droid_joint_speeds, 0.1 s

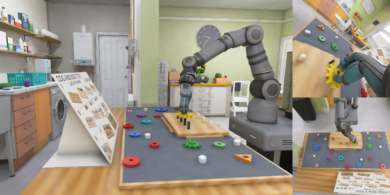R joints -1 14 1 108 45 46 -87, 480 109 95, 0 0 -100, 50 87 0, 18, tips 13 24 104, 18 54 106, 4 54 105. Torso joints 533. Base. Camera 721 882 265, -10 -98 -14, -100 10 1

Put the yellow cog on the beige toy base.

[0.00, 0.00, 0.00, 0.00, 0.00, 0.00, 0.00, 0.97, 0.000, 0.000, 0.000, 0.000, 0.000, 0.000, 0.000, 0.000, 0.000, 0.000, 0.000, 0.000, 0.00]
